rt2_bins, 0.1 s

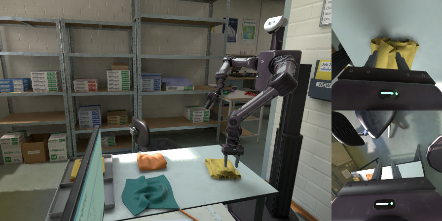R 457 -178 277, 47 2 -88, -88 -3 -47, 26. L 353 379 74, 0 0 -100, 99 11 0, 52. Base. Camera 608 1511 662, 11 -96 -24, -99 -12 2

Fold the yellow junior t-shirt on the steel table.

0 128 128 128 128 128 128 195 127 127 128 128 128 128 148 128 128 128
